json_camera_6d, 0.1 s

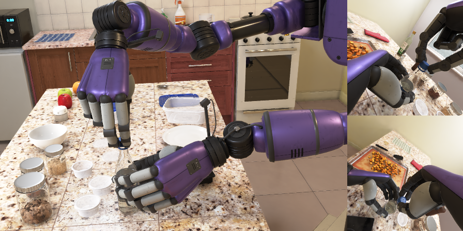R -143 57 1091, 5 91 41, -6 41 -91, 20, tips 27 59 216, 41 105 218, 11 105 219, -18 75 98, -39 74 89. L -132 172 1138, -83 22 51, 40 -39 83, 58, tips 26 -40 217, 37 -124 219, 8 -124 219, -21 -120 212, -48 -123 191. Camera 740, -4 -91 -41
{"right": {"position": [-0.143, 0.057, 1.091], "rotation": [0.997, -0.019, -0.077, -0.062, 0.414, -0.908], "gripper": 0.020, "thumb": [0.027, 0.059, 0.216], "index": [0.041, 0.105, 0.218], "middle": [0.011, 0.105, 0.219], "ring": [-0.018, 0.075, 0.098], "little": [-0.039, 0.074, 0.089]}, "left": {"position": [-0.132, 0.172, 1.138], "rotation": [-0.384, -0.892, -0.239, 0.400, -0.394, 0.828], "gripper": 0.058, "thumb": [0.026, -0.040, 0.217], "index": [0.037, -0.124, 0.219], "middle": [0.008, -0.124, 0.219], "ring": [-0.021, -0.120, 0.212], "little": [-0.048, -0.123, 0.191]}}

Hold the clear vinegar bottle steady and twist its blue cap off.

{"right": {"position": [-0.144, 0.051, 1.088], "rotation": [0.997, -0.019, -0.077, -0.062, 0.413, -0.909], "gripper": 0.006, "thumb": [0.029, 0.084, 0.207], "index": [0.040, 0.093, 0.215], "middle": [0.011, 0.092, 0.213], "ring": [-0.018, 0.075, 0.098], "little": [-0.038, 0.074, 0.089]}, "left": {"position": [-0.132, 0.176, 1.139], "rotation": [-0.387, -0.891, -0.236, 0.399, -0.393, 0.828], "gripper": 0.043, "thumb": [0.024, -0.070, 0.209], "index": [0.036, -0.107, 0.215], "middle": [0.007, -0.116, 0.217], "ring": [-0.021, -0.116, 0.212], "little": [-0.048, -0.123, 0.191]}}
